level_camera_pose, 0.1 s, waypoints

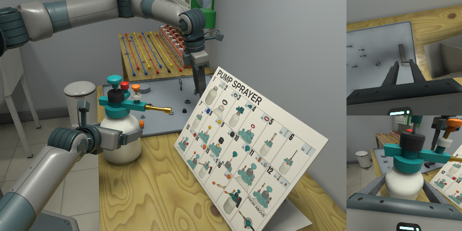R -166 500 755, 28 42 86, 95 0 -31, 117. L 99 471 953, 16 99 4, 23 0 -97, 39. Base. Camera 593, 0 51 86, 100 0 0
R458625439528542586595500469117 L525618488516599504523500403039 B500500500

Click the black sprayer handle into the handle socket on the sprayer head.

R458625439527542587595501470107 L526633490517599504524499403039
